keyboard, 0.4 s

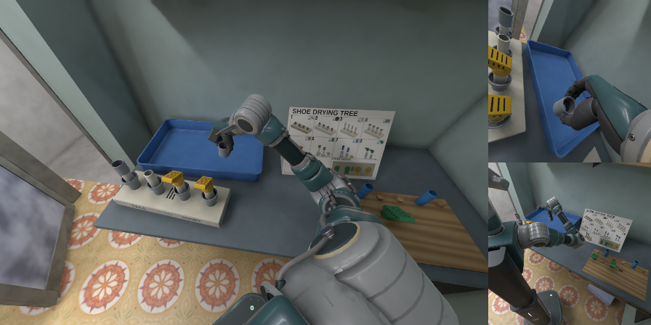R -71 417 447, -6 99 9, -65 -11 75, 34, tips 15 22 124, 23 70 125, 6 71 125, -11 43 56, -22 42 51. Base. Head -37 48. Camera 1476, 0 75 66, 100 0 0

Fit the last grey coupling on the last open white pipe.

> a96 r12 s20 k3 l1 x15
